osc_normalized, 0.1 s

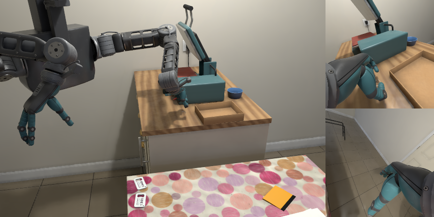R 574 -262 245, 8 9 -99, 2 -100 -9, 96, tips 15 -12 123, 21 106 124, 4 106 125, -13 107 122. L 446 432 55, 23 29 -93, 72 -69 -4, 22, tips 17 -21 106, 17 -72 107, 6 -44 74, -10 -41 65. Base. Camera 1280 -451 612, -68 59 -43, 67 74 -4

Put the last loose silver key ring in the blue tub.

[0.000, 0.000, 0.000, 0.000, 0.000, 0.000, -1.00, 0.000, 0.000, 0.000, 0.000, 0.000, 0.000, 0.000, 0.000, 0.000, 0.000, 0.000, 0.000, -0.041, -0.029, -0.018, -0.003, 0.009, -0.018, 0.55, 0.000, 0.000, 0.000, 0.000, 0.000, 0.000, 0.000, 0.000, 0.000, 0.000, 0.000, 0.000, 0.000, 0.000, 0.000]
